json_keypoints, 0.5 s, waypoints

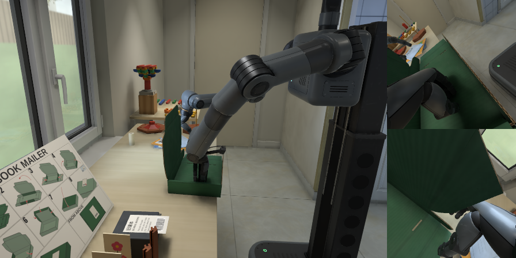R 576 -242 793, -37 3 -93, 93 -4 -37, 75, tips 17 1 123, 28 92 125, 6 93 124, -17 93 121. L 476 47 721, 1 19 -98, 1 98 19, 19, tips 17 -28 124, 25 -63 124, 6 -65 125, -14 -65 121. Base. Camera 467 1025 1242, 5 -96 -29, -100 -5 1
{"right": {"points": [620.7, -245.2, 904.2, 532.1, -240.3, 810.7, 619.7, -244.1, 775.3], "thumb": [17.1, 1.3, 123.4], "index": [27.7, 92.0, 124.9], "middle": [5.6, 92.6, 124.5], "ring": [-16.7, 92.9, 120.9]}, "left": {"points": [475.4, 24.9, 839.2, 476.6, 66.8, 725.0, 476.1, 28.0, 717.6], "thumb": [16.7, -28.3, 123.7], "index": [25.0, -63.1, 124.1], "middle": [5.6, -65.4, 124.6], "ring": [-14.2, -65.2, 120.9]}, "base": [0.0, 0.0, 0.000]}

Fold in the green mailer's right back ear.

{"right": {"points": [572.5, -235.1, 864.3, 483.7, -230.2, 770.8, 571.7, -234.2, 735.3], "thumb": [17.2, 1.2, 123.4], "index": [27.5, 92.2, 124.9], "middle": [5.6, 92.8, 124.5], "ring": [-17.1, 92.6, 120.9]}, "left": {"points": [475.2, 29.2, 826.4, 476.5, 77.1, 713.8, 476.0, 31.2, 704.1], "thumb": [16.8, -28.1, 123.7], "index": [26.0, -76.1, 126.1], "middle": [5.6, -67.0, 125.8], "ring": [-13.8, -64.8, 120.2]}, "base": [0.0, 0.0, -0.001]}
